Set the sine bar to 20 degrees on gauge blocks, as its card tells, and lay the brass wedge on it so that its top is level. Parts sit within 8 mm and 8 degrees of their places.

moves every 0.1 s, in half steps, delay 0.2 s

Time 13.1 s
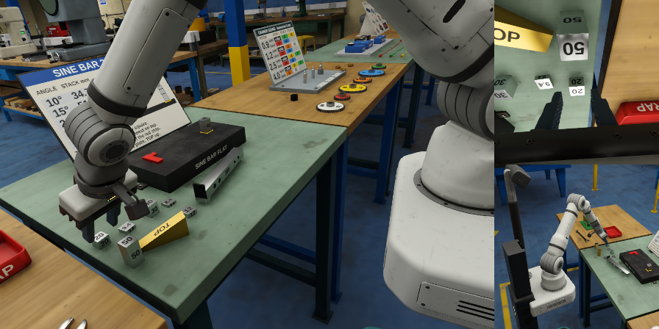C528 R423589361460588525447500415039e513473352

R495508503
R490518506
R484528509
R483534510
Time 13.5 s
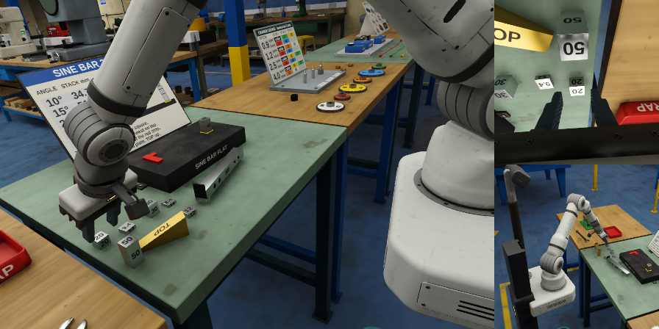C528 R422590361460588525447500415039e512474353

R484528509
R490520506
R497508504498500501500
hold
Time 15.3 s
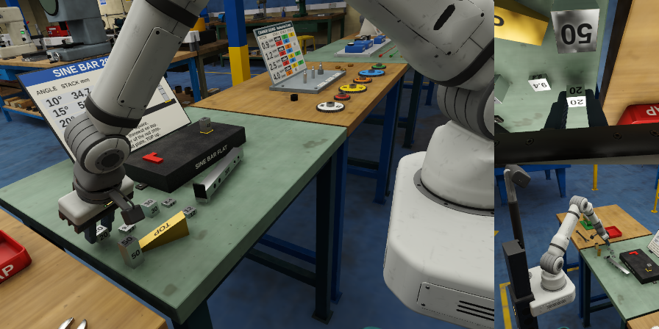C528 R419593366460588524447500415023e509478354

R535462590
R536468592
R537468594
R538470596500502500500
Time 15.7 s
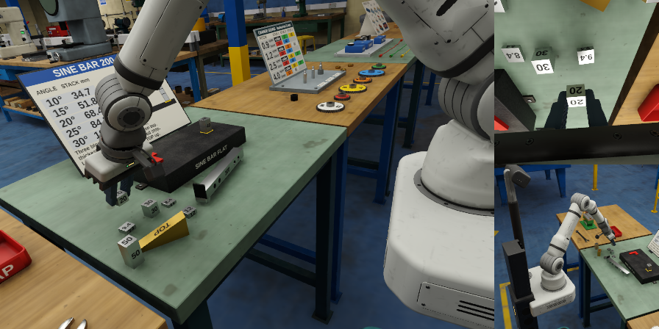C528 R426584383460588524447499415023e516469363

R538474596
R537476594502502499500
R538476596502502499500
R538476596
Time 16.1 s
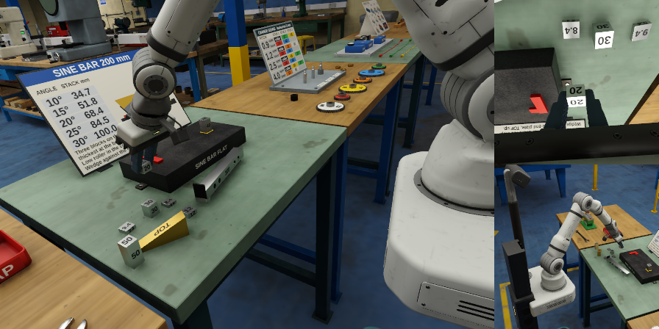C528 R434578404460588525446499416023e523464372

R536476597500502500500
R536478597
R538478596
R539480597501502502500
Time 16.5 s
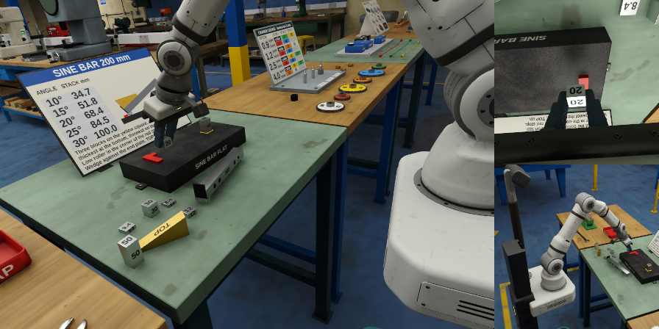C528 R442573424461588525445500416023e530461381

R539480597
R537484598502502499500
R538486596
R536490592
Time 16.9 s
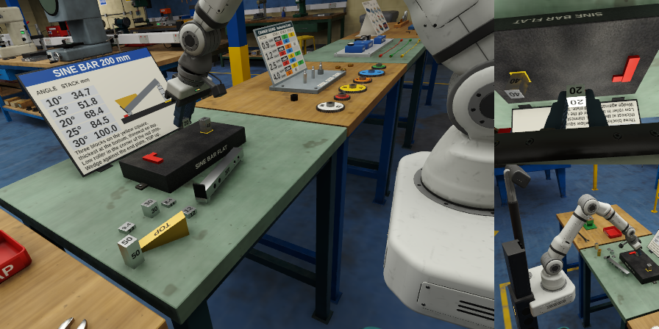C528 R451569445460588526444500417023e535460390

R535496586
R525506564
R515512540
R507508517
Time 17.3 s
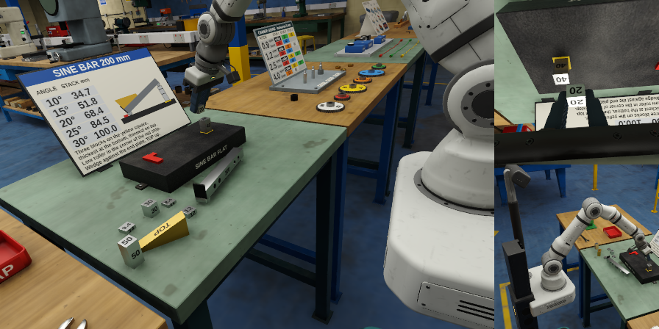C528 R458568464461588527444500417023e538462399

R503502505
hold
hold
R500512500498502501500
R500522500
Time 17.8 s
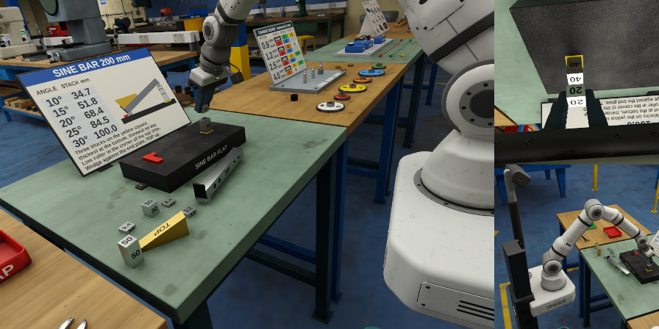C528 R460570468461588527444501417023e538464402

R500524500
R502518499
R502512499
R500506500500500500529
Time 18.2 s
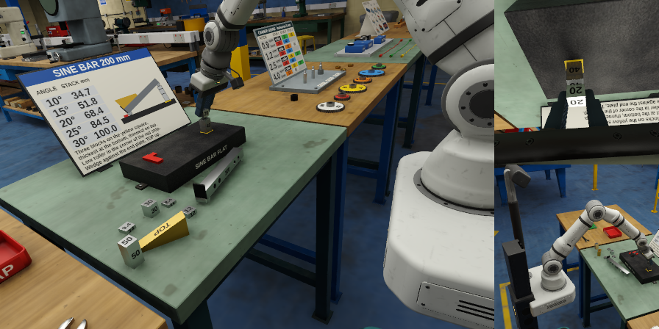C528 R460573468461588527443500418023e537465403

R500502500
hold
hold
hold
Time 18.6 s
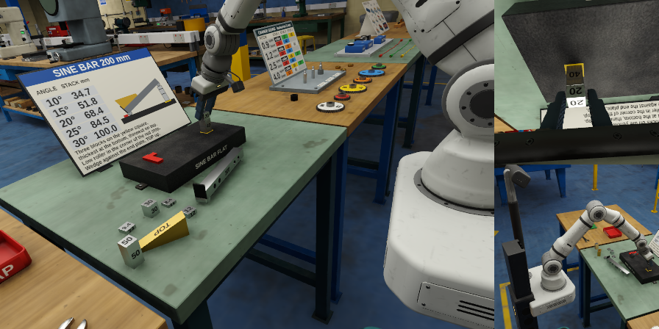C528 R460575468461588527443500418030e536466404

hold
hold
hold
R503482498
R507464492
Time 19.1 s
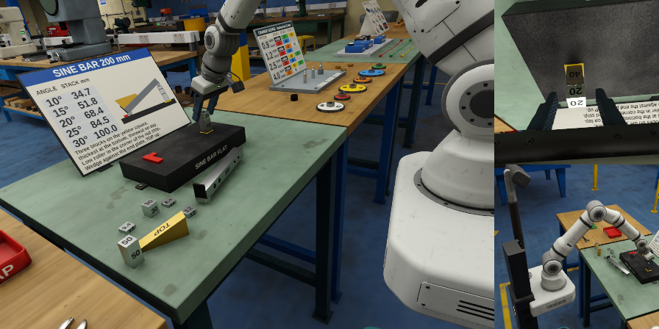C528 R460575468461588527443500418052e536466404

R510442476500498500500
R508428454500490500500
R500436422499470498500
R490458393497450495487
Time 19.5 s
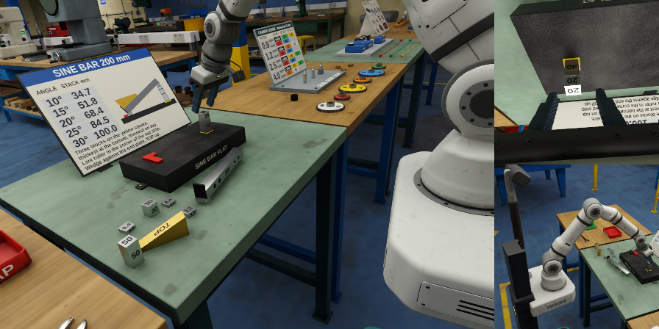C528 R461566465461588526444500417052e540462400

R481484380498436492500
R478500375498426492500
R478514375498422492500
R478526379500422491500
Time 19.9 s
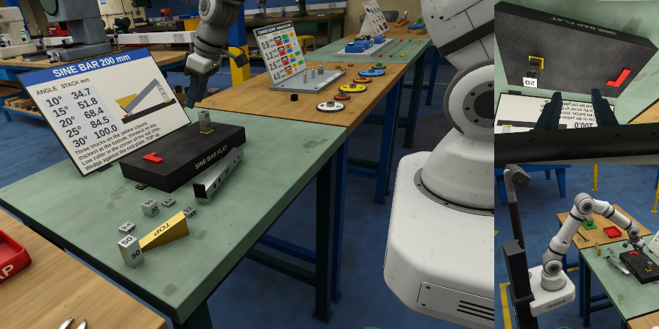C528 R458559442458590510479501402039e545455391

R476538385501424490500
R477548389502424492500
R476560396502424492500
R477572407503426494500
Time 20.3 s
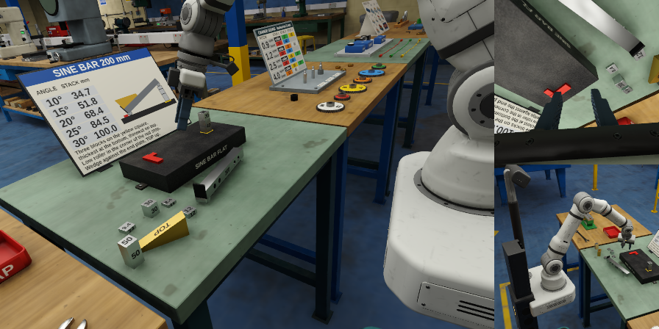C528 R453565417465593488535501406039e541456386

R478582425504438495500
R482582444503454496500
R488566463502474499500
R492546482
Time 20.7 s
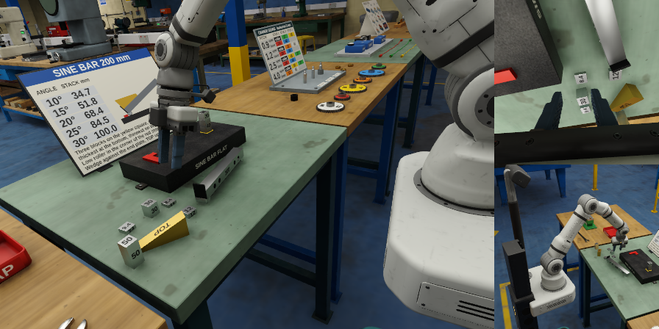C528 R448581398479595477576501435039e528463385

R498522492500498500500
R499506498
hold
hold
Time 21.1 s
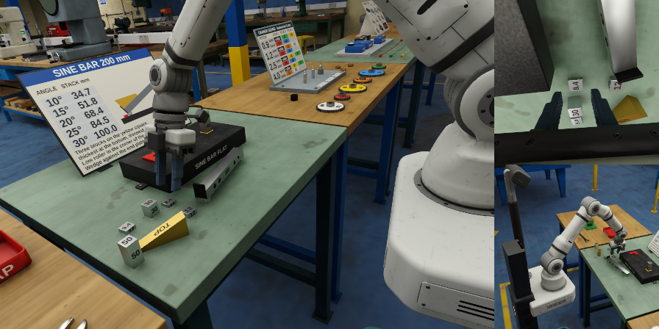C528 R447589394481595476581501441039e520469384

R499508498
R496520497
R494532494
R492536491
R495530491
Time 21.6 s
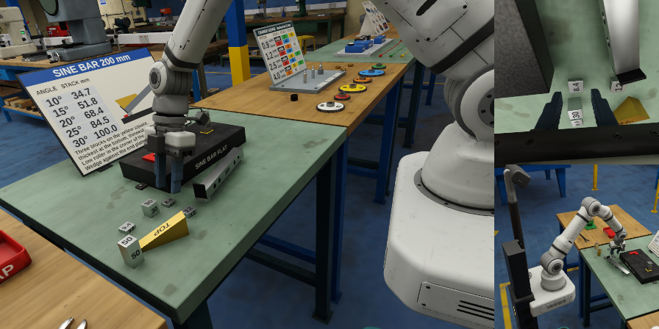C528 R446592394481595476581501441039e519471385

R497520495
R499510498
hold
hold
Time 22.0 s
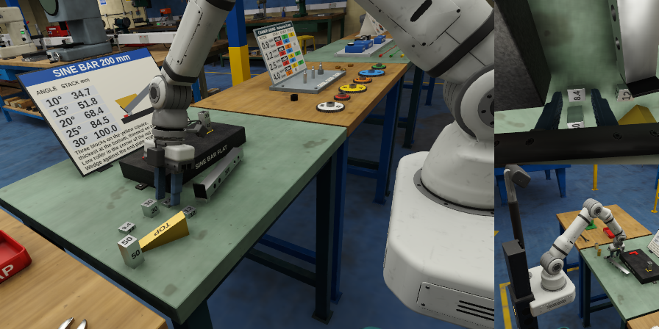C528 R445598393481595476581501441039e516474385

R500498500500502500461
hold
R499500498
hold
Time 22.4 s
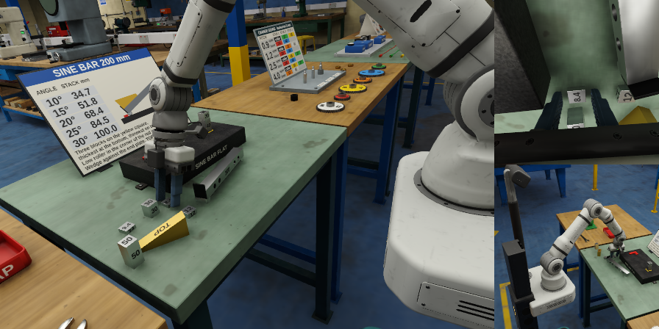C528 R445598393481595476580501440039e515474385

hold
hold
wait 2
R503482501
R502460503
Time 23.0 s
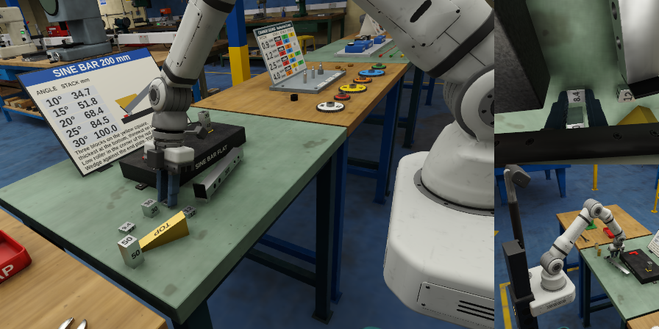C528 R445598392481595476580501440023e515474385

R505434518
R507418537500498500500
R512418562
R516430581
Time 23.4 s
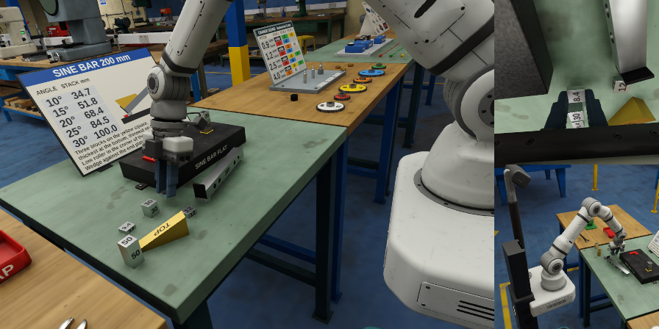C528 R445591394481595476580501440023e519470384

R519446595500498500500
R520454601
R520462604500498500500
R520466604
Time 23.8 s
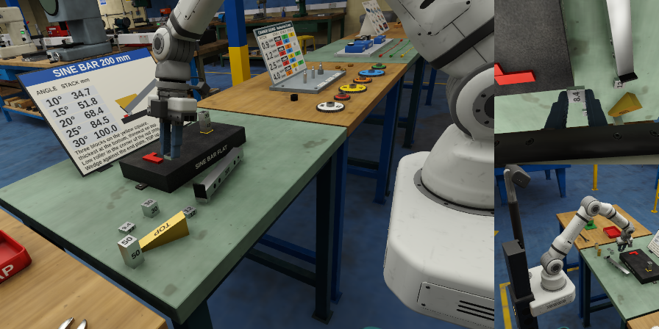C528 R449575410481595476581501441023e527466390

R521472606500498500500
R521474607
R521478607
R520480608
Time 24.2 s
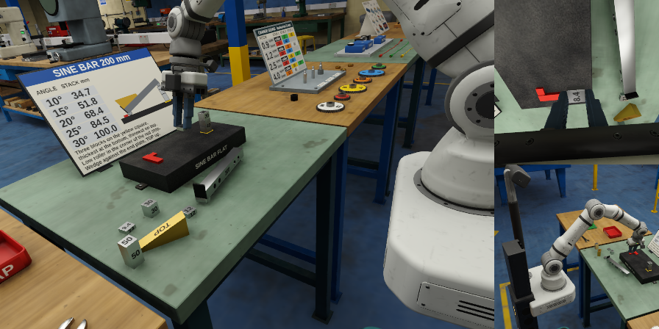C528 R453568432481595475582501442023e530468399

R521488606500498500500
R518496598
R513508573
R508514543
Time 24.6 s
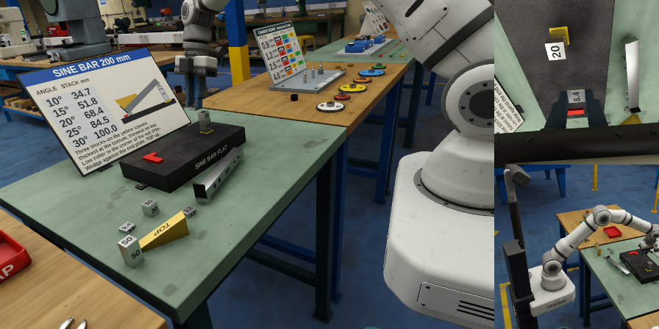C528 R458564456482595475582501443023e531474411

R504510519
hold
R500500500
hold
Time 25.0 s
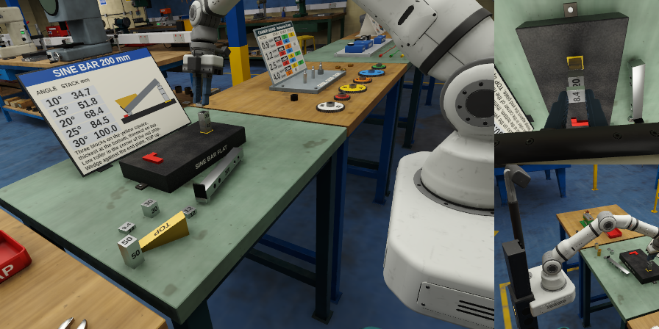C528 R460566467482595475582501443023e531480417

R502502499
R502510499501500502500
R501520497
R501522497
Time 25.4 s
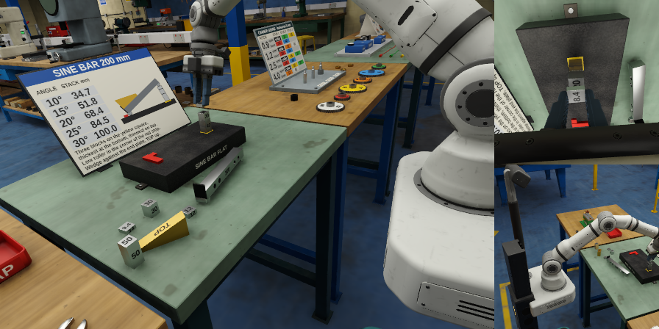C528 R460566467482595475582501443023e531480417

R502520499
R500512500
R500506500500500500529
hold
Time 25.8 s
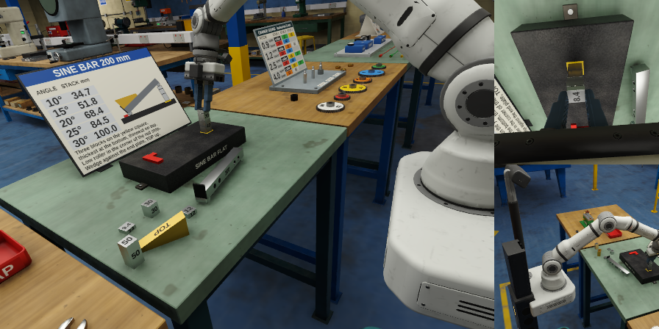C528 R461571466481595475582502443023e531481418

hold
R500502500
hold
hold
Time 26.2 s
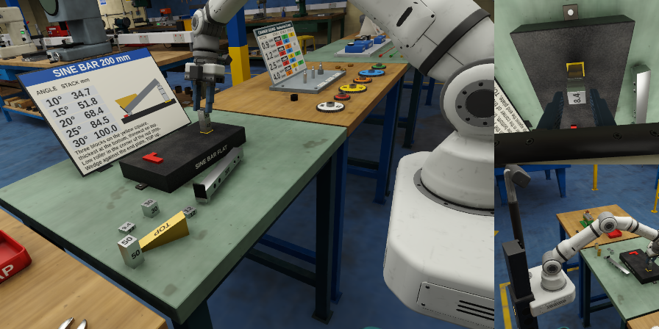C528 R460571467481595475582502443041e530481418

hold
hold
R503484501500500500508
R507468496
R517458472
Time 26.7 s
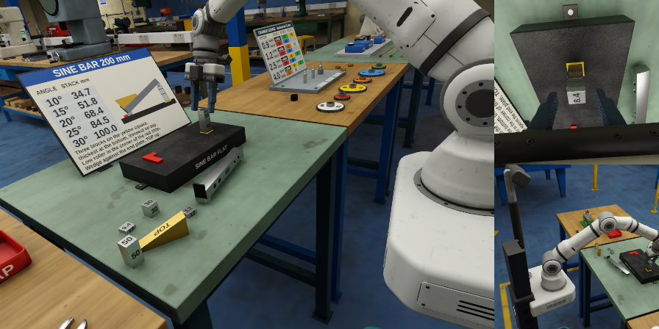C528 R460571466481595475582502443052e530481418

R527460446498498501500
R534480421493492504500
R536504409490488506500
R537526406488486507500
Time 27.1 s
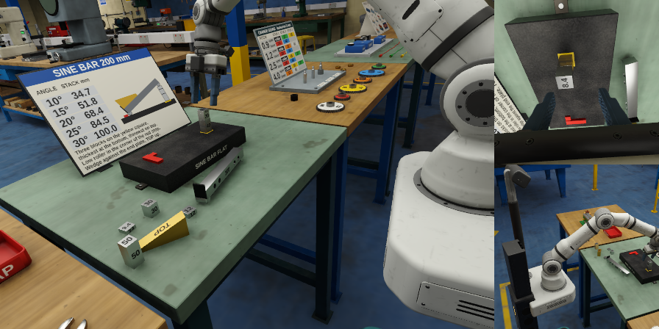C528 R464564461481595475583502444060e534474413

R534536405488484507500
R531546409487484505500
R528554415487484505500
R523562423489486504500
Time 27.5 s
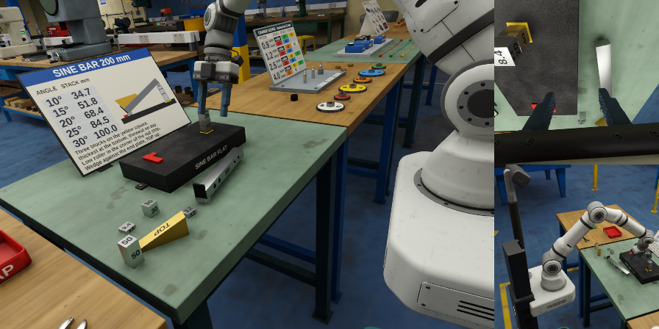C528 R471568441479592465588502452060e539465406

R517562433490488503500
R509550451492492502500
R503534473
R502516487
